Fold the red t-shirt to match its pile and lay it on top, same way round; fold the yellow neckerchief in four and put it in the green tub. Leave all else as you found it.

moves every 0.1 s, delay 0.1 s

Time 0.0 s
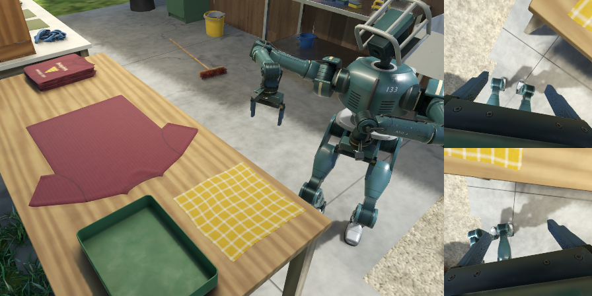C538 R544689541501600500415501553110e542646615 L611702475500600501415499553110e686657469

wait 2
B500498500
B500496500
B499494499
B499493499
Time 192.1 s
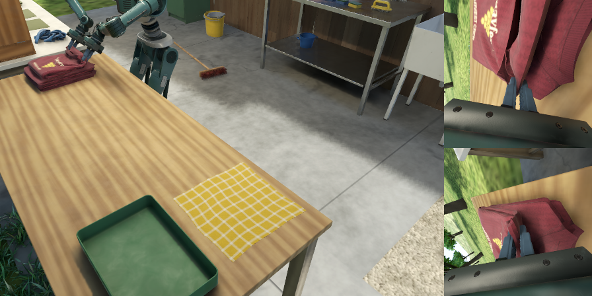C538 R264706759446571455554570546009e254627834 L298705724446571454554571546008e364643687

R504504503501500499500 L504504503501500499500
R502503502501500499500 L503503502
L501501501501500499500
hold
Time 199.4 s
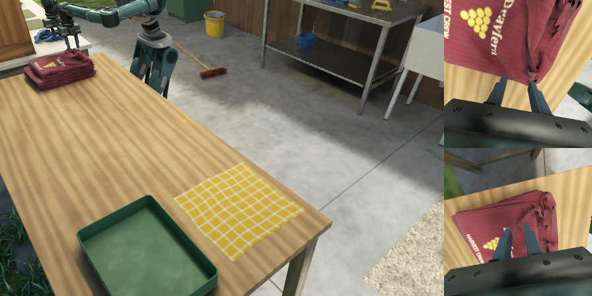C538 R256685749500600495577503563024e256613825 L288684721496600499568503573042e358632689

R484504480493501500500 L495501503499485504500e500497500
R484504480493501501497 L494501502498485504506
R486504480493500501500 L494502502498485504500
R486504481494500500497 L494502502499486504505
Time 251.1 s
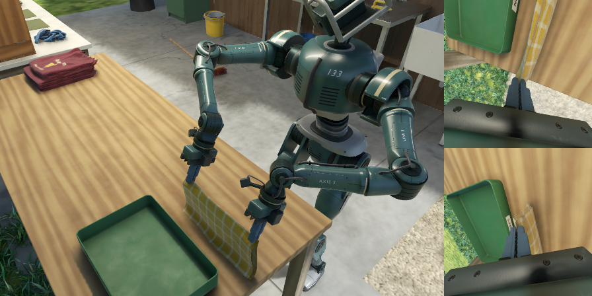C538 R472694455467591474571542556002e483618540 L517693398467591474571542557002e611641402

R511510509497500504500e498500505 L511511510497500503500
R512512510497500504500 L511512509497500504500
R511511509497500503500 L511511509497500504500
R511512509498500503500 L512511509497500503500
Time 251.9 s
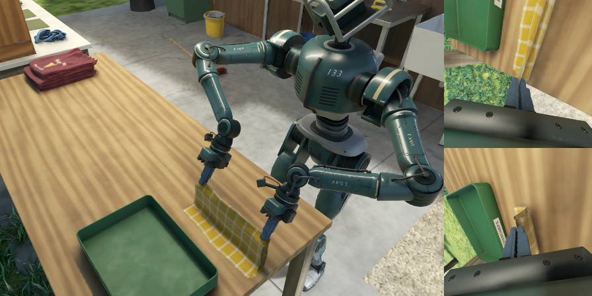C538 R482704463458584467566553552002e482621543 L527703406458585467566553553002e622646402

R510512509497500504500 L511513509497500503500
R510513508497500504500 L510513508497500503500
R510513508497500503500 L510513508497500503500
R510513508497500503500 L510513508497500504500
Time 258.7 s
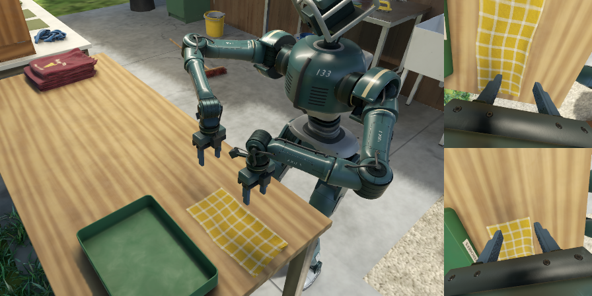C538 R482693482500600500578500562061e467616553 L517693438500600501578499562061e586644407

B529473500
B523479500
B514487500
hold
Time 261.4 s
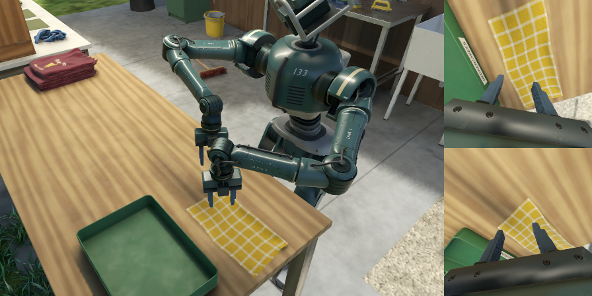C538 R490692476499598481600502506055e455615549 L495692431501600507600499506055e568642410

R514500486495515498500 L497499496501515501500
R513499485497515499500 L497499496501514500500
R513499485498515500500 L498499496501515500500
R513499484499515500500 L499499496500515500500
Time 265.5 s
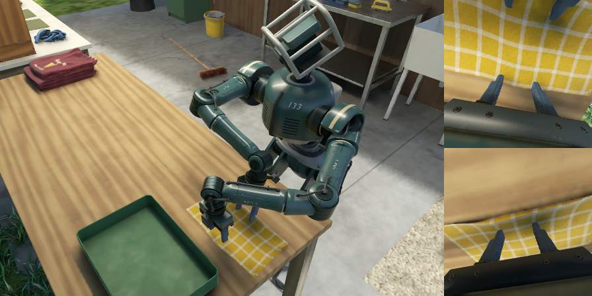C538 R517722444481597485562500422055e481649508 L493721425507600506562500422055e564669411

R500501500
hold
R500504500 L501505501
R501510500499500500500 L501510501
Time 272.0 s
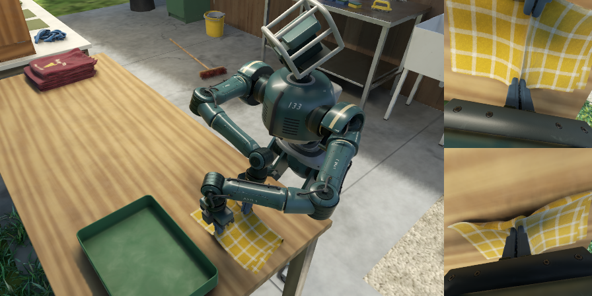C538 R517717444481597485562500422002e481646509 L494717425507600505562499422002e564668411

R500485500 L500485500
R500488500 L500487500
R500491500 L500491500
R500494500 L500494500
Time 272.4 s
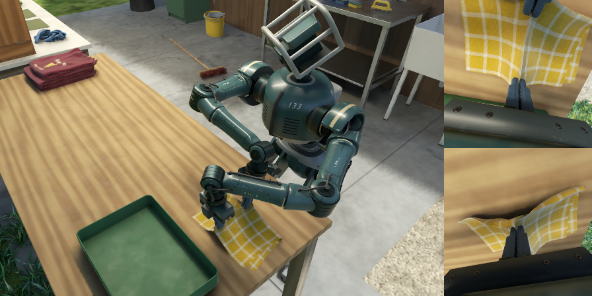C538 R517712444481597485562500422002e481644510 L494711425507600505562499422002e564665411

R500497500 L500497500
R500499500
hold
hold
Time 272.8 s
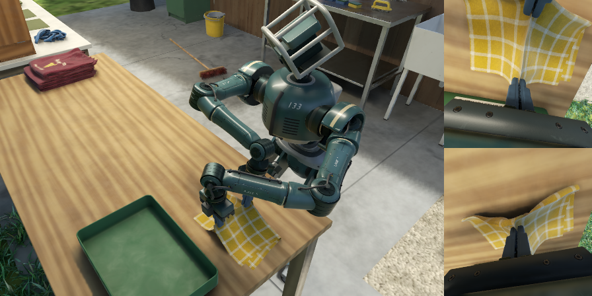C538 R517710444481597485562500422002e481643510 L494710425507600505562499422002e564665411

R500503500 L500503500
R500506500 L500506500501500501500
R500509500 L500509500
R500511500 L500511500
R500514500 L500515500
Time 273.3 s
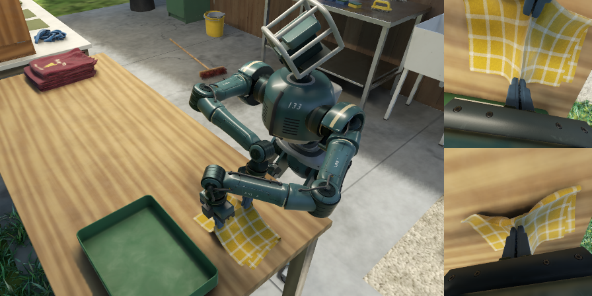C538 R517713444481597485562500422002e481645510 L494712425507600506562501422002e564667411

R500517500 L500517500
R500518500 L500517499
R500517500 L500517500
R500515500 L500516500501500501500
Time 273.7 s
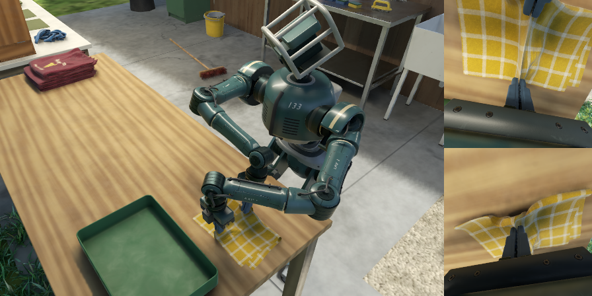C538 R517720444481597485562500422002e481648509 L493719425507600506562501422002e565670411

R500513500 L500514500
R500510499 L500510500e500502500
R500507500 L500507500e499499500
R500504500
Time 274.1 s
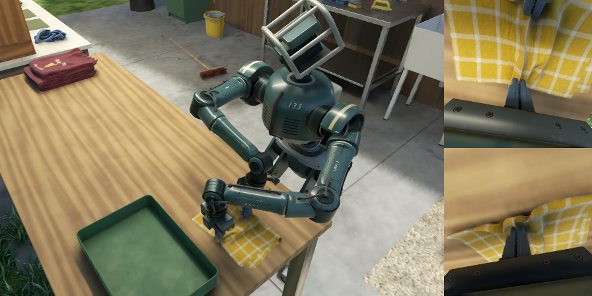C538 R517725444481597485562500422002e481651508 L494724425506600507562502422002e565672411

hold
hold
hold
R500500500500500500520 L500500500500500500520
hold
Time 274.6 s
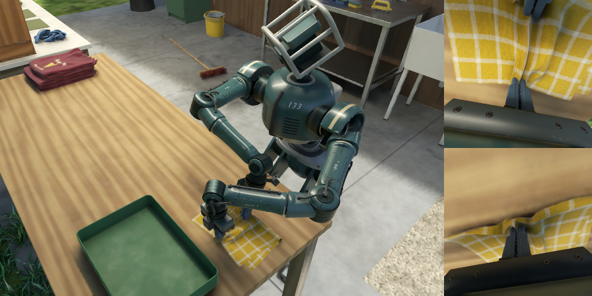C538 R517725444481597485562500422002e481651508 L493725425506600507562502422002e565672411

hold
hold
hold
hold
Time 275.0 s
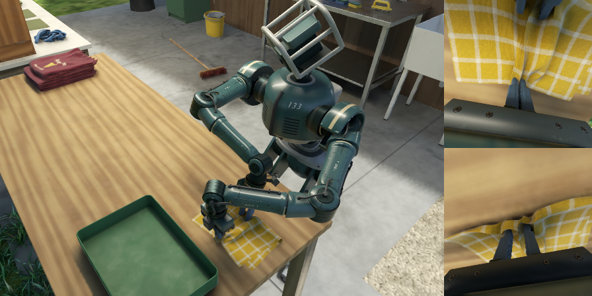C538 R517725444481597485562500422022e481651508 L493725425506600507562502422009e565672411

hold
hold
R501496501500500500505 L500496500500500500505
R501489501500499500500 L500489500499499500500
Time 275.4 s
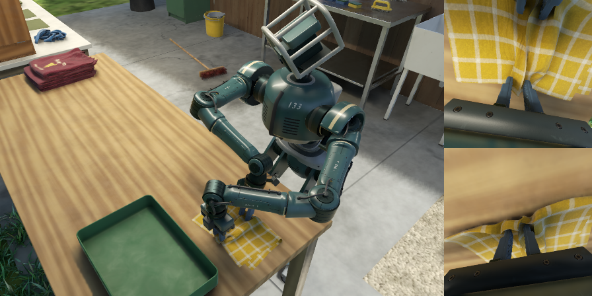C538 R517725444481597485562500422022e481651508 L493725425506600507562502422026e565671411

R501481502500498500511 L501480499499498500511
R501475503500498500500 L501474499499497499500
R501477505500495500503 L502477498499494499500
R501486507500490500500 L503486498499490499500
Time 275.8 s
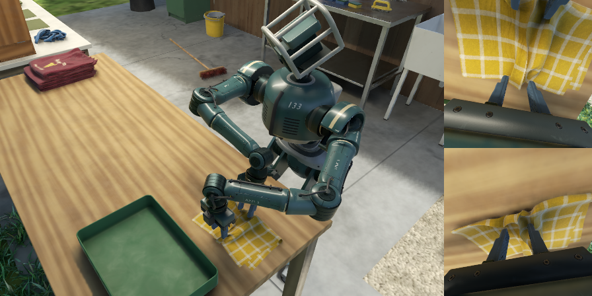C538 R518717445482597484564500423038e480646510 L494716425506600506565500424038e565667410

R501494508500486501500 L505494496500487500500
R501498510500485500500 L507497495500485500500
R500498512500485500500 L509498495500485500500
R499498514500485500500 L510498495500485500500
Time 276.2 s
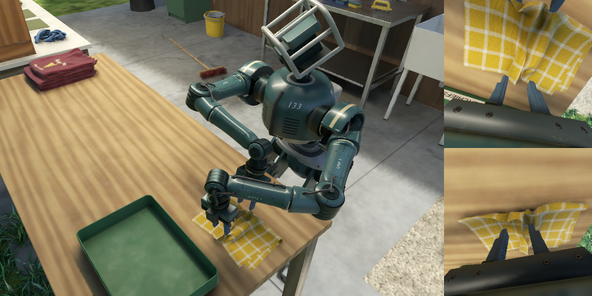C538 R518714449485597481578500438038e475644514 L496713423505600506579500438038e568667409

R498498515501484500500 L512498494500485500500
R498498515501485500500 L513498494500485500500
R497499515500485500500 L513499494500485500500
R497499515500485500500 L514499494500485500500
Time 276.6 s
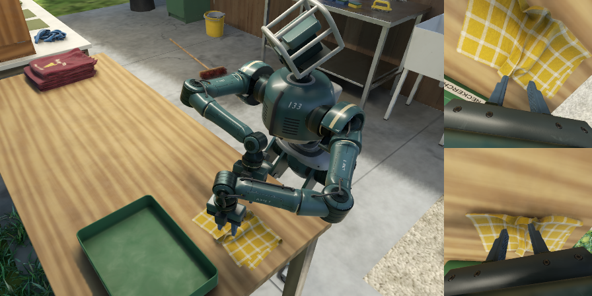C538 R518713455490597478590500457038e470644520 L501712421504600507590500457038e574668406

R496499514501485500500 L514500494500485500500e516499495
R496499513501485500500 L514500495500485500500e517497495
R496500512501485500500 L514499495500485500503
R495501511501485500500 L514499496500485500500
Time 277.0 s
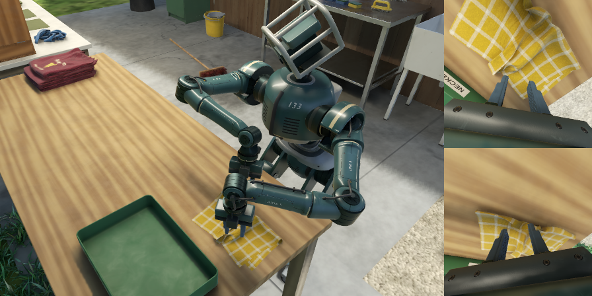C538 R516713461495597476598500478038e466644526 L507712418502600508598500478038e581667404

R495501509502485501500 L514500497500485500500
R494501509503485501500 L514501498499485499500
R494501508504486501500 L514501499499485499500
R493501507505486501500 L515502501498486500500
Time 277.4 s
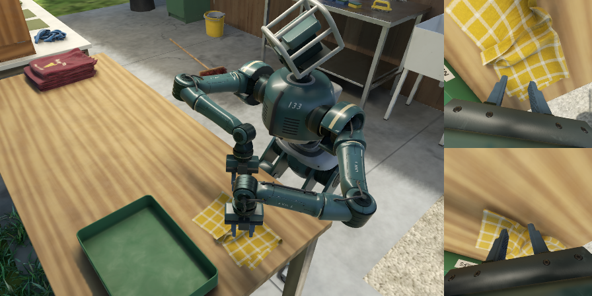C538 R514713465499598478600501500038e463645531 L513712417500600507600500500041e588668403

R492502506505486502500 L517503502498486500500
R492503506505485502500 L518503502499485499500
R492503506505486501500 L518503503499485499500
R491503505505486501500 L519503504498486500500
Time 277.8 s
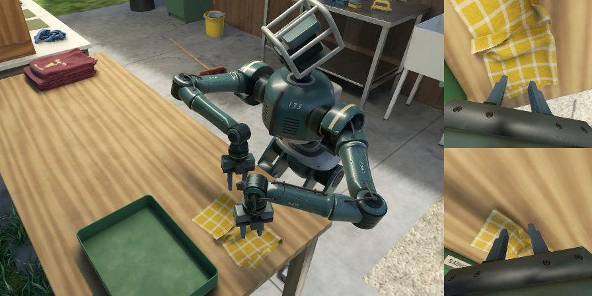C538 R511714468501599485598502521038e462645532 L520713417500600505598499521041e595668402

R490503504505486502500 L520504505498486500500
R490504503505485502500 L521504505499485499500
R489504502505486501500 L521505506499486499500
R488505502505486501500 L522505507499486499500
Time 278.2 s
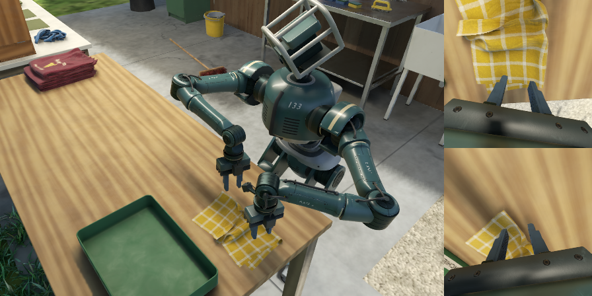C538 R507715469501600492591502541038e461647533 L529715419499600503591500542041e603668402

R489505502504487502500 L521505507499487499500
R490504501504487502500 L519505507499488500500
R492503500503490501500 L515504506499490500500
R494503499502493501500 L512503505499492499500
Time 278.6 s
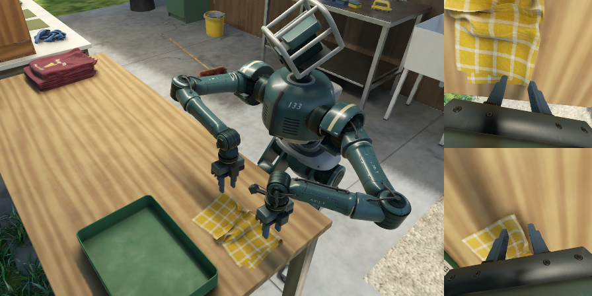C538 R502717470500600498581501558038e461648533 L537717422499600500582500558041e611669403

R496502500501496501500 L507502503499495499500
R498501500501498500500 L503501501
hold
hold
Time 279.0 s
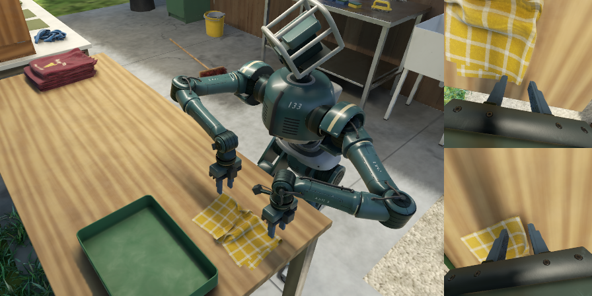C538 R501718470500600500578500562038e461648533 L540718423500600499578500563041e612669403

hold
R501501500499499501500 L500501500500501501497
R501503501499498502495 L500503501500501501496
R500506502498498503500e500496501 L501506501499500502500
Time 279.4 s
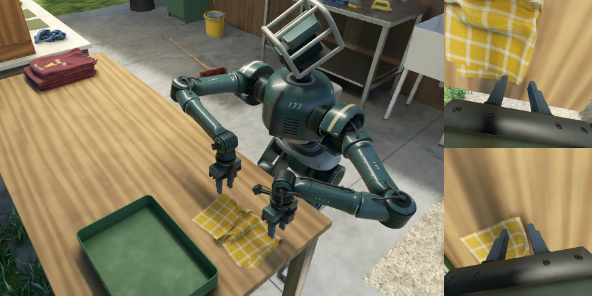C538 R501718470499600499578501563038e461648532 L540718423499600499578501562037e613669403

R500508502497497503488 L501508501498500502497
R500510503497496504500 L501510502498501503500
R500511503497495505496 L500511502498501503497
R500510503497495504500 L501510501498501503500
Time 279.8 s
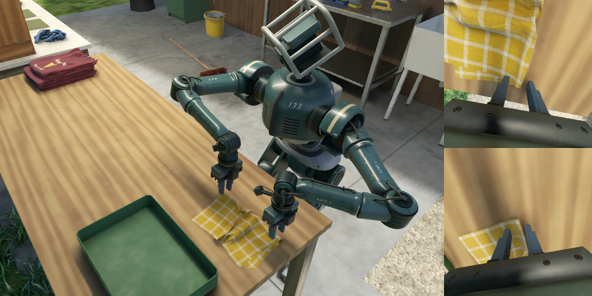C538 R501722471494600496574507566023e461648533 L540722424496600497579505561031e615670404

R500508502497496503500 L501508501498501503500
R500506502498497503500 L500506501498501502500
R501505501499498502500 L500505501
L500503501499500501500
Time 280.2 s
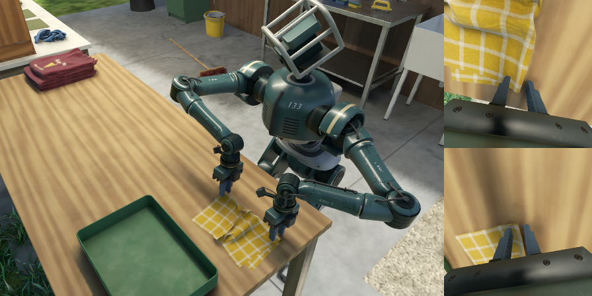C538 R501725472489599492570513570022e461648533 L540725424492600494579510560031e616671404

R500501500500500500497
hold
hold
hold
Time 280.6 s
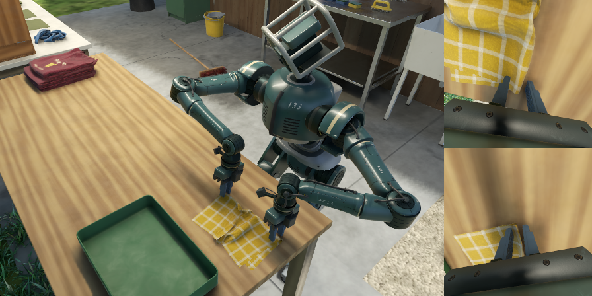C538 R501726472489599491570514570019e461648532 L540725424492599494579511560031e617671404

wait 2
R500501500
R499502499500499501500 L500501499
R499502499 L500502499
R499502498 L500503499
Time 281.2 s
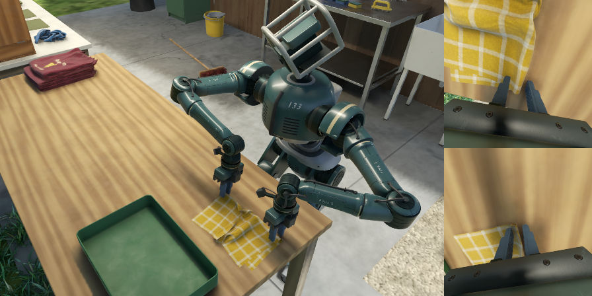C538 R501726472488599491569514571019e461649532 L540726424492599494579511560031e617671404

R499503499
L500501500
R500501500 L500501500
R500501500
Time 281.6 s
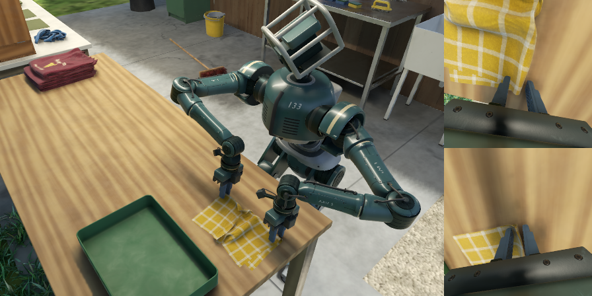C538 R501727471488599491569514571019e461649532 L540726424492599494579511560031e617671404

L500502500
R500502500
hold
hold
R500501500500500500495 L500501500500499500492
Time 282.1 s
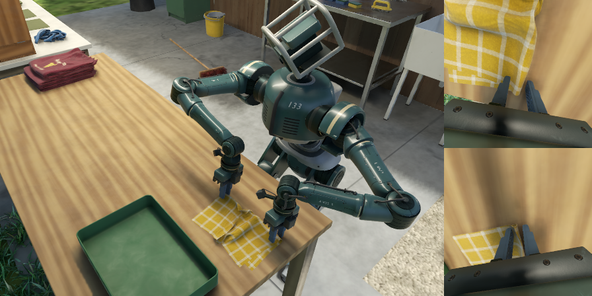C538 R501727471488599491569514571019e461649532 L540727424492599494579511560031e617671404

hold
L499501499500500500500
hold
R500501500500500500496 L500500500500500500492
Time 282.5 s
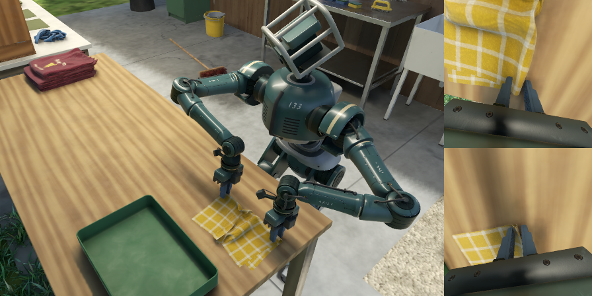C538 R501727471488599491569514571014e461649532 L540727424492599494579510561023e617671404

hold
R500500500500500500497 L501500501500500500494
L502500501
R500500500500500500495 L502500501500500500495
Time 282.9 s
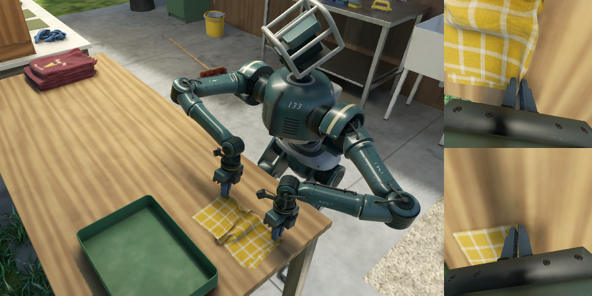C538 R501727471489599491569514571005e461649532 L540727424492599494579510561008e617671404

L502499501
L501499501
R501500500 L501500501
hold
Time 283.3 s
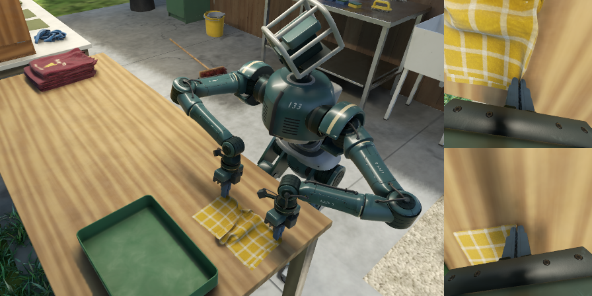C538 R501727471488599491569514571002e461649532 L541727424492599494579510561002e617671404

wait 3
R499495502500501499500 L500495499
R498489503 L501490496
R497483504501503498500 L501483493500499500500
R496478505501503498500 L501479491
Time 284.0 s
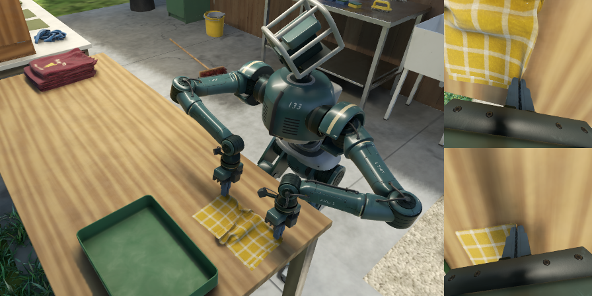C538 R500724472489599491570514570002e460647534 L541724423492599494579510561002e618670404

R495473504501504497500 L499474490500499500500
R494470502501504498500 L497471489
R492470499501503498500 L495469488500499499500
R489470495501502499500 L493471487
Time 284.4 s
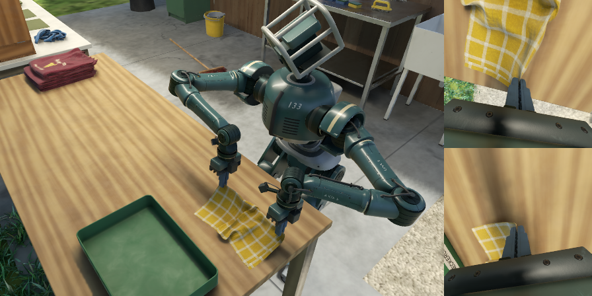C538 R498713474492599493574510566002e459642538 L541712419492599494578510562002e617666404

R486470492501503499500 L490471487501500499500
R484471490501503499500 L488471486501500499500
R482472488501503499500 L487472485501500499500
R481473487501502499500 L486473485501500499500
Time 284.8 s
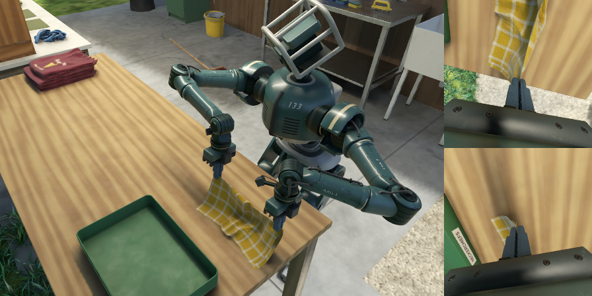C538 R492700470494600495577508564002e460638539 L536700413494600495578508562002e611663402

R482475487501501499500 L485475485501500499500
R482476487501501499500 L484476485e479485497
R481476486501501499500e503497497 L483477484501500499500e481477499
R480477485e507492493 L481477483501500498500e480474499
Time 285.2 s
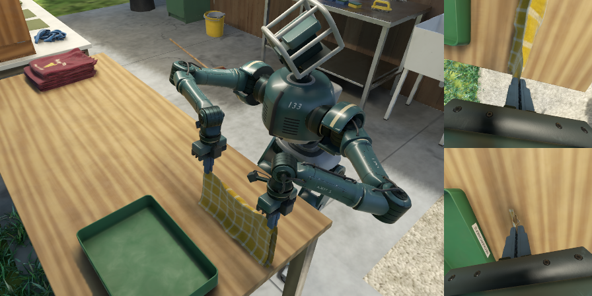C538 R484690465496600497578506562002e462635538 L530689407495600496578506562002e602657401

R479480484501500499500e508491491 L480479482e478478501
R478482483501500499500 L479482481500500499500e477481502
R477486483501500498500 L478486481501500499500e476484503
R477489482501500499500 L477489481501500499500e475487504
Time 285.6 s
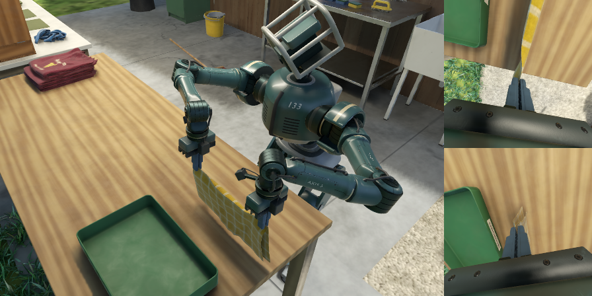C538 R475681458498600498578503562002e465633533 L521681400498600498578503562002e593649402

R478493482501500499500 L479493481501500498500e475488505
R480495484501500499500 L482495483e476488505
R484497488501501499500 L485497487501500499500e481492505
R489498492 L489498491e487495504
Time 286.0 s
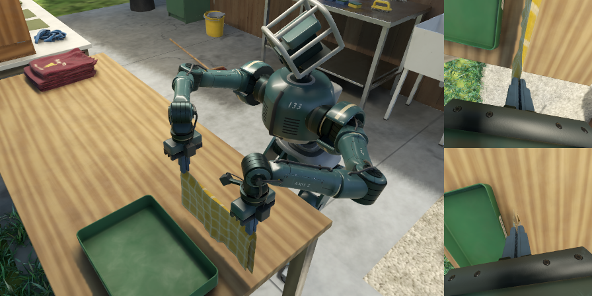C538 R466678451500600499578500562002e469634525 L512678393500600500578500562002e583644405

R494499496
L499500498
R500500500500500500500 L500500500
hold
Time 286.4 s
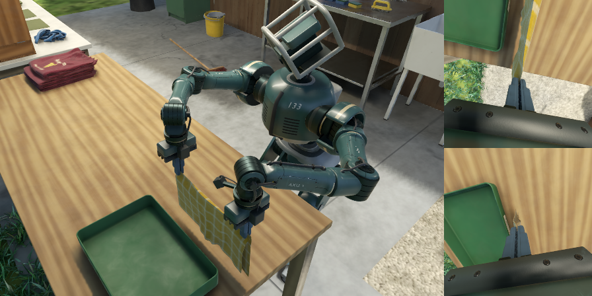C538 R464678449500600500578500562002e471634524 L510678391500600500578500562002e581644405

hold
hold
hold
hold
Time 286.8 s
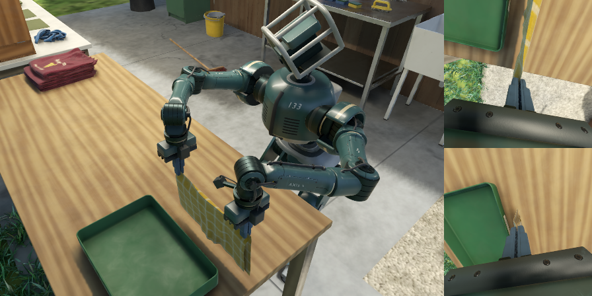C538 R464678449500600500578500562002e471634524 L510678391500600500578500562002e581644405

hold
hold
hold
hold
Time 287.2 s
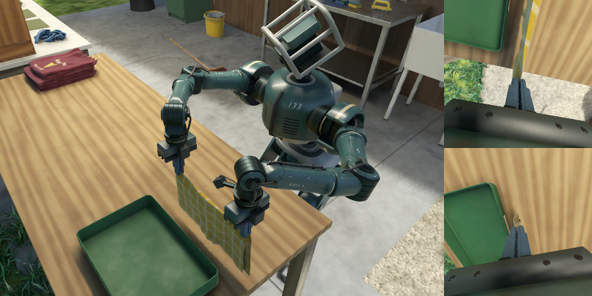C538 R464678449500600500578500562002e471634524 L510678391500600500578500562002e581644405

hold
hold
hold
hold
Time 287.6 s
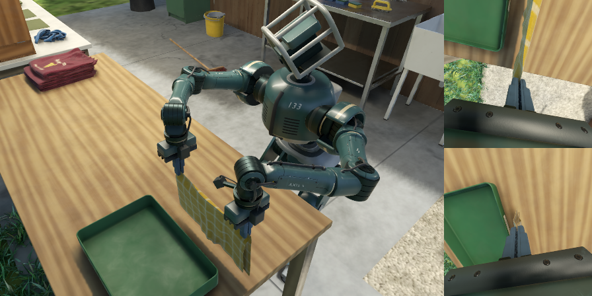C538 R464678449500600500578500562002e471634524 L510678391500600500578500562002e581644405

hold
L500501500
R500504500 L500504499499500500500
R500509500500500501500 L500509499499500501500
R500514499499500502500 L500514499498499502500
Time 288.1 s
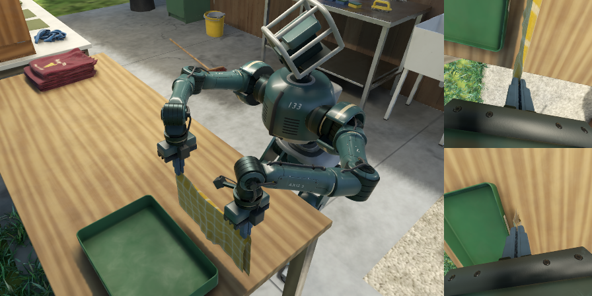C538 R464679449500600499578500562002e470635524 L510679391500600499578501562002e582645405

R501517500498500503500 L502517500497499503500
R505519504496500505500 L506518504496500504500
R510519509495500506500 L511519509495500506500
R513518512495499507500 L514518512495500507500
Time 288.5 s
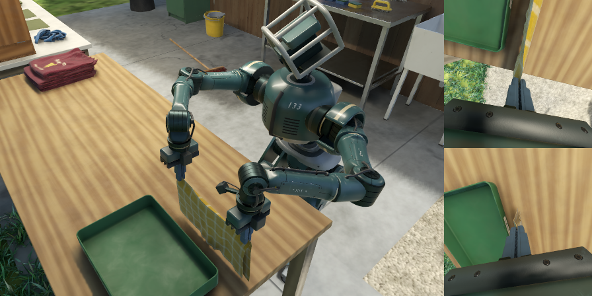C538 R465687450494600495578508562002e466637529 L511686392494600495578508562002e590649403

R515517512495500507500 L515518512495500507500
R515517512495500506500 L514518512495500506500
R514518511494500506500 L514518511495500506500
R514518511494500506500 L514518511495500506500
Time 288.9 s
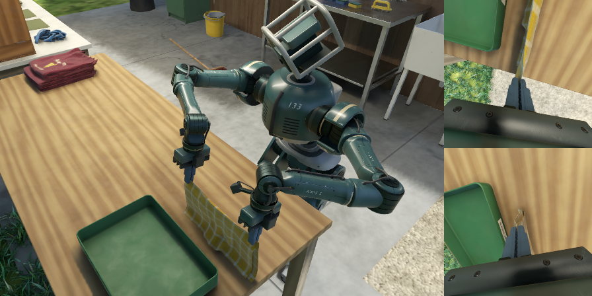C538 R471694455484598488577520561002e462637536 L518694397484598487576520561002e602654402

R514518512495500506500 L515519512495500506500
R514517512495500506500 L514518512495501506500
R513517511495500506500 L513517511495501506500
R514518511495500506500 L514517511495500506500
